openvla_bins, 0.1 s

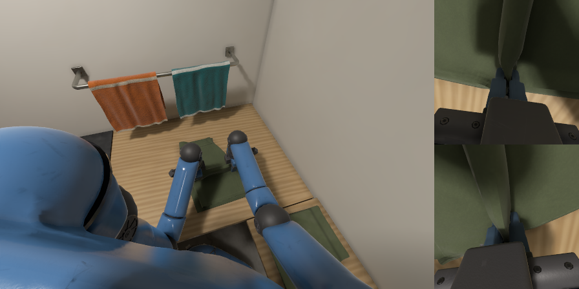R 80 117 858, 0 61 79, -29 -76 59, 12. L -99 150 800, -3 53 85, 29 81 -50, 8. Base. Head 25 52. Camera 1406, 0 -62 -79

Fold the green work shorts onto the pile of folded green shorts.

128 128 128 128 128 128 17 128 128 128 128 128 128 13 128 128 128 128 128
